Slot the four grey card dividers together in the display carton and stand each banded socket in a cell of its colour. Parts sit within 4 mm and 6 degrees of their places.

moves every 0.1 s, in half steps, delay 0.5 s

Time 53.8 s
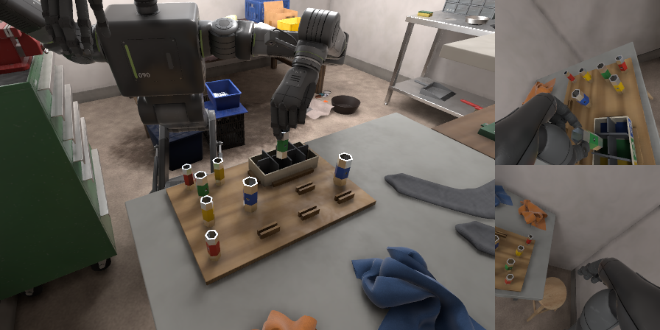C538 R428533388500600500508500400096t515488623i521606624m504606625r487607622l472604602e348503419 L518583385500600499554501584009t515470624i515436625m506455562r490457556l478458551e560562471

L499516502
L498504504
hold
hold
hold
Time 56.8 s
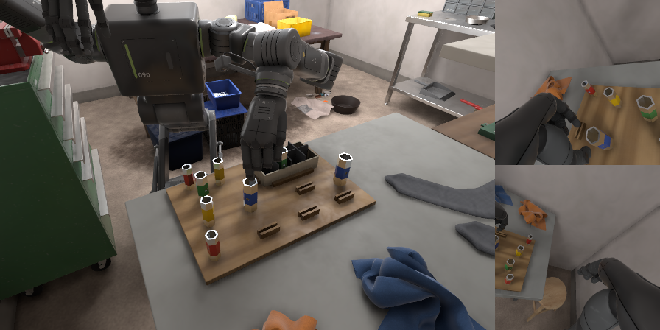C538 R428533388500600500508500400096t515488623i521606624m504606625r487607622l472604602e348503419 L498586353499600500521500598019t515477624i515429626m507456574r490460566l479461559e544567436

L467518450498482499500
L486516476
L494508493
hold
hold
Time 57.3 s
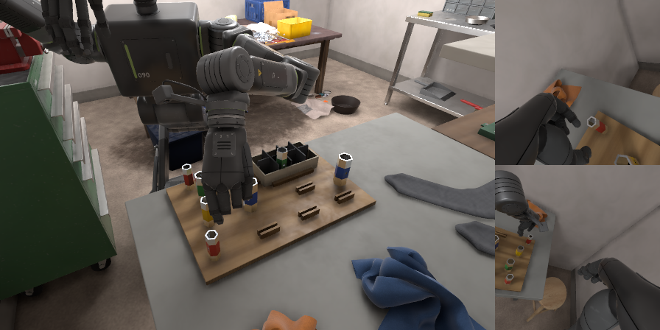C538 R428533388500600500508500400096t515488623i521606624m504606625r487607622l472604602e349503419 L483589329500600501496499600019t515477624i515429626m507456574r490460566l479461559e523564417

hold
L499512502
L501526503
L501534503
L501528503
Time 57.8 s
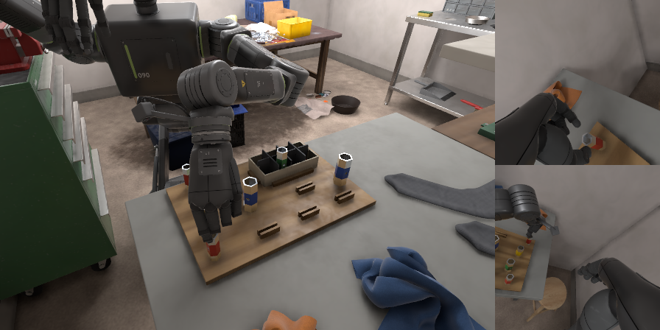C538 R428533388500600500508500400096t515488623i521606624m504606625r487607622l472604602e349503419 L482591326500600500492500600019t515477624i515429626m507456574r490460566l479461559e520565415

L499518502
hold
hold
hold
hold
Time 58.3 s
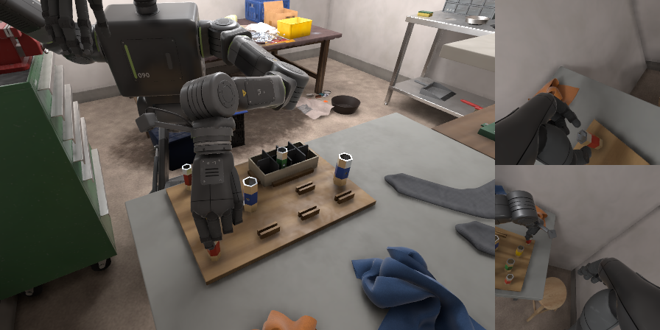C538 R428533388500600500508500400096t515488623i521606624m504606625r487607622l472604602e349503419 L482597326500600500492500600019t515477624i515429626m507456574r490460566l479461559e520568416

Lt500498500i500503500
Lt500495500i500506500
hold
Lt500496500i500506500
Lt500496500i500506500
Li501506500
Lt500496500i501506500
Lt500499500i500503499
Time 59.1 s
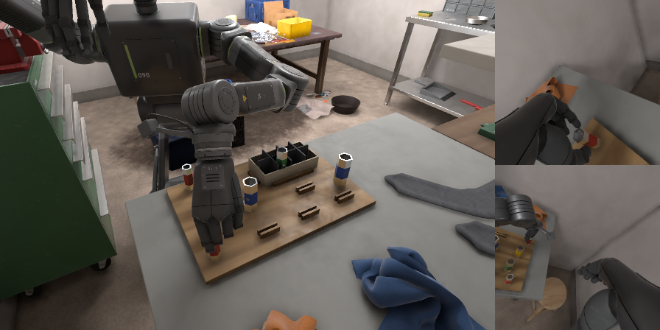C538 R428533388500600500508500400096t515488623i521606624m504606625r487607622l472604602e349503419 L482598326500600500492500600015t515474624i515433626m507456575r490460566l479461559e520569416

Lt501494498i501507497m500500498r500499499l500500499
Lt501489497i502510496m500500497r500500497l500500497
L499494502t501488496i502511496
L499476502t501488497m500500497r500500497
L497452501m500500497r500500497l501499498
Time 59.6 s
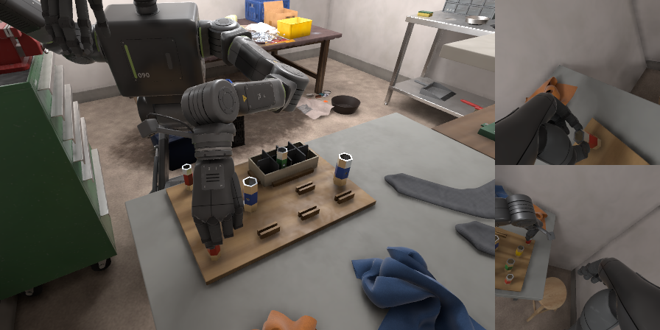C538 R428533388500600500508500400096t515488623i521606624m504606625r487607622l472604602e349503419 L482598326500600500492500600009t515471625i516439626m507456575r490460566l479461559e520569416

L497420501t501489497m500500497r500500497l501499498
L501400507500498500500m500500497r500500497l501499498
L514394522500496500500m500500497r500500497l500500498e506444501
L531408544500494500500
L553440568500490500500m500500497r500499497l500500498
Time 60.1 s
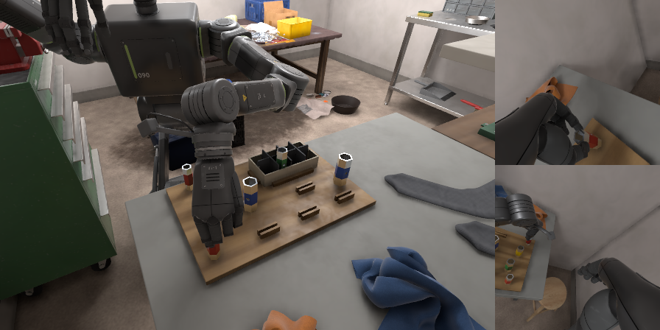C538 R428533388500600500508500400096t515488623i521606624m504606625r487607622l472604602e349503419 L482596326500600500492500600007t515470624i516440625m507456571r490460563l479461557e520567415

L565472584500486500500
L572492594501484498500m500500497l500499498
L571498595502484501500
L571500595502484501500m500499498r499499499
L572502594502484501500e570506579
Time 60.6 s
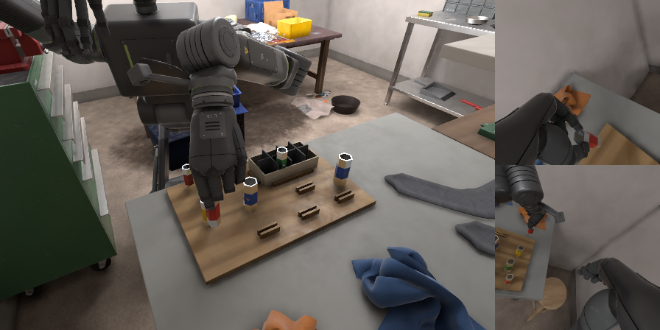C538 R427533388500600500508500400096t515488623i521606624m504606625r487607622l472604602e348503419 L487573333500600499488501599007t515470624i516440625m507456566r491460558l479460553e525557418

L573502596503484499500
L571502595503484499500r500498499
L571500595502484501500
L570500593500486500500
L572500594500486500500
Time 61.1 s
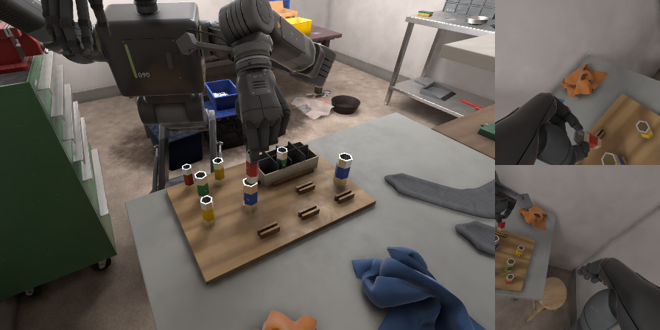C538 R428533388500600500508500400096t515488623i521606624m504606625r487607622l472604602e348503419 L504572354500600499475501597008t515470624i516440625m507455563r490459556l478459551e544560435

L570502593501486498500
L562518582502486501500
L550538569502488501500
L531548543
L513544521
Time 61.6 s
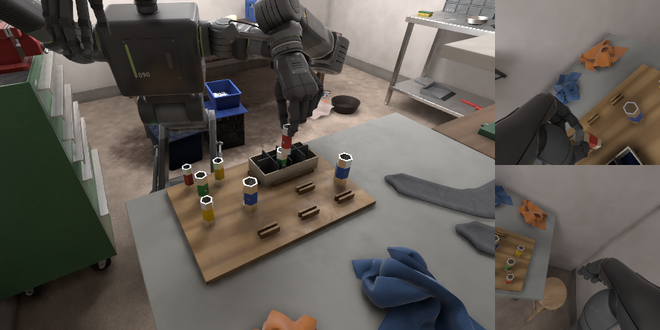C538 R428533388500600500508500400096t515488623i521606624m504606625r487607622l472604602e348503419 L522573378500600499463501593008t515470624i516440625m507455563r490457556l478459551e557560460

L500528504
L497508501501498498500
hold
L499494502500500500500
hold
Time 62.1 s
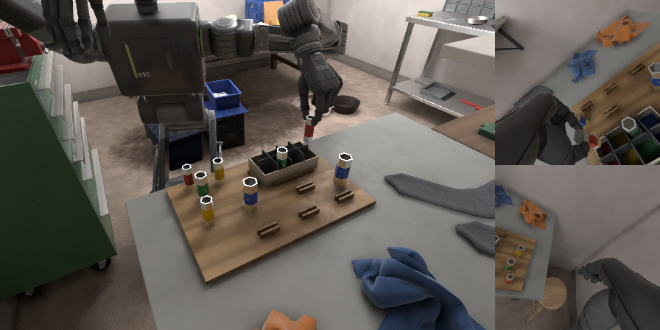C538 R428533388500600500508500400096t515488623i521606624m504606625r487607622l472604602e348503419 L535581394500600500454500589008t515470624i516440625m507455563r490457555l478459551e562557482

L499496502t502489497i501510497
L497504501500498500500
L498514499501494498500
L498534499503494499500
L500554500
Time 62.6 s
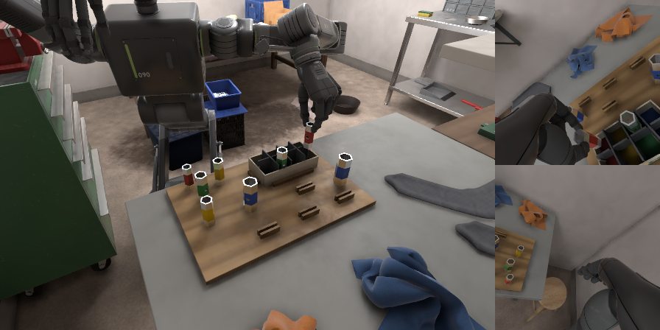C538 R428533388500600500508500400096t515488623i521606624m504606625r487607622l472604602e348503419 L535583394500600500454500589008t515470624i516440625m507455563r490457555l478459551e562557482

L499560502500498500500
L499546502
L497528501
L497510501
hold
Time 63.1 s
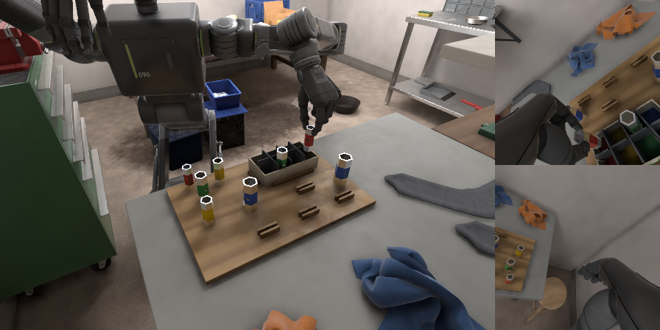C538 R428533388500600500508500400096t515488623i521606624m504606625r487607622l472604602e348503419 L536590394500600502451499587008t516470624i516440625m507455563r490457555l478459551e562558482

hold
Lt501492498i501508498
L499496502t500497499i500503499
Lt500501500i500499500
Lt500501500i500499500
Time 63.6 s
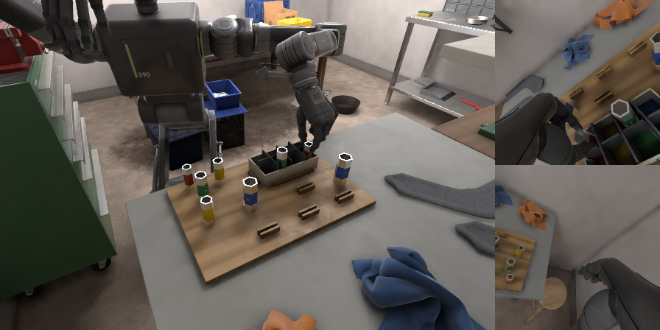C538 R428533388500600500508500400096t515488623i521606624m504606625r487607622l472604602e348503419 L536597394500600501451499587008t516470624i516440625m507455563r490457555l478459551e562558484

Lt500502500i500498500
Lt500502500i500498500
Lt500506500i500493500m500500502r500501501l500501501
L497492501t500508500i500490500m500499504r500501502l501502503
L497476501t500506500m500501505r500502506l500502505
L504458495500502500500t499503500m499500506r500501504
L524446476500506500500m499501505r500501507
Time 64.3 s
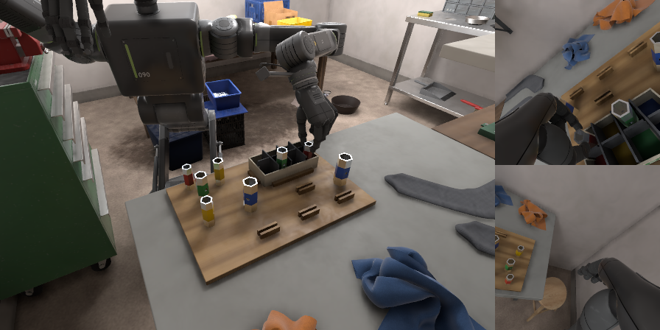C538 R428533388500600500508500400096t515488623i521606624m504606625r487607622l472604602e348503419 L536597394500600501451499587011t516472624i515437626m507455563r490457555l478459551e562558484

L549448454500510500500m499501505l501500502
L565472437497512501500m500500502r500501505
L568496436497514501500m500500502r500500502l501500502
L557508447498512499500m500500502l500500502
L538506464e498502484
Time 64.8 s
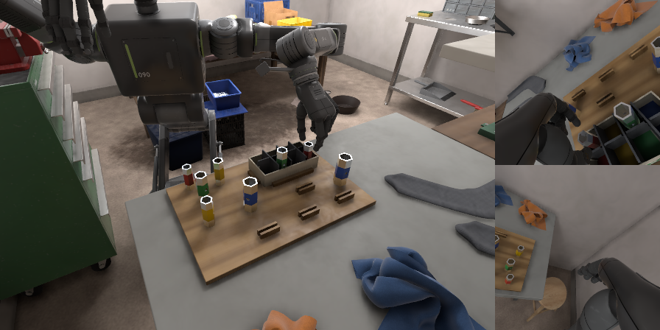C538 R428533388500600500508500400096t515488623i521606624m504606625r487607622l472604602e348503419 L537592393501600501451499587023t515479624i515427626m506455569r490459561l478461556e562558482

L516502483498504499500
Ll500500501
hold
hold
L499500502
